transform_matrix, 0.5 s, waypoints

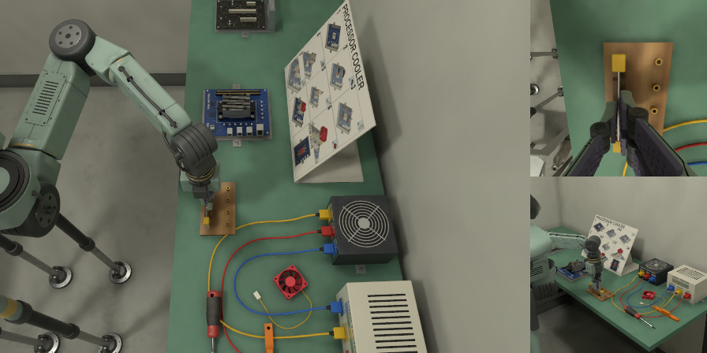R 571 89 859, 0 0 -100, 100 -2 0, 2. Camera 668 -338 1745, 5 48 -87, 100 -4 3
matrix: 0.015 1.000 -0.001 0.571 1.000 -0.015 -0.001 0.089 -0.001 -0.001 -1.000 0.859; gripper: 0.002

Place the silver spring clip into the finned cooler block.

matrix: -0.165 0.986 0.001 0.580 0.986 0.165 0.000 0.123 0.000 0.001 -1.000 0.895; gripper: 0.000
